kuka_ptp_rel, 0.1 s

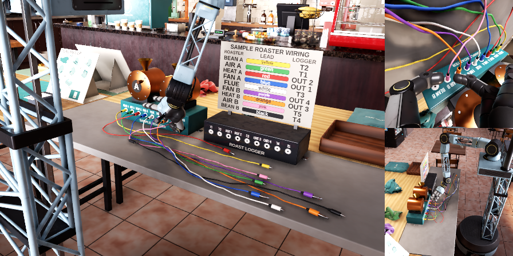R joints 16 86 11 109 -49 -43 -61, 607 127 67, 41 57 -71, -10 81 58, 18, tips 0 -22 158, 30 124 157, 0 19 160, -30 124 158. Torso joints 825. Base. Camera -430 -820 586, 73 58 -36, 62 -78 3

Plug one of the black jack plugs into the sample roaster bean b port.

PTP_REL {A1 -1.25, A2 -0.67, A3 -0.97, A4 0.64, A5 -1.43, A6 0.61, A7 -1.47}
GRIP(16.9)
SET_base({forward -0.3, left 0.0, turn_left 0.03})
